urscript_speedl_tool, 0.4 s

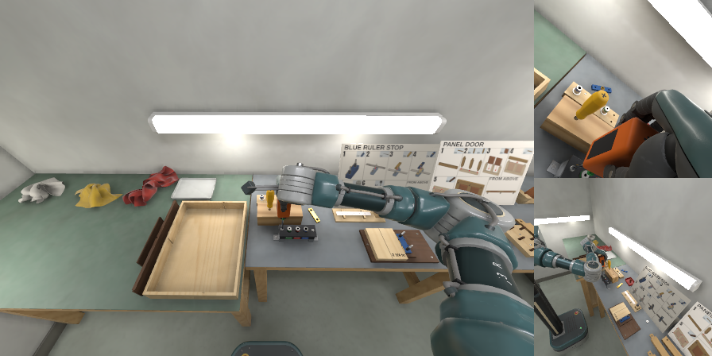R 49 465 356, 3 100 2, 0 -2 100, 36, tips 15 20 124, 21 70 125, 5 72 125, -12 68 122, -28 68 109. Base. Head 0 45. Camera 712, 0 71 70, 100 0 0

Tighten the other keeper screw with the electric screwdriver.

speedl(in_tool([0.000, 0.000, 0.000, 0.00, 0.00, 0.00]), a=5)
rq_move(201)
set_thumb([0.003, 0.002, 0.000])
set_index([0.000, 0.000, 0.000])
set_middle([0.000, 0.000, 0.000])
set_ring([-0.002, 0.003, 0.002])
set_little([0.000, 0.000, 0.000])
set_base([0.000, 0.000, 0.000])
set_head([0.00, 0.00])
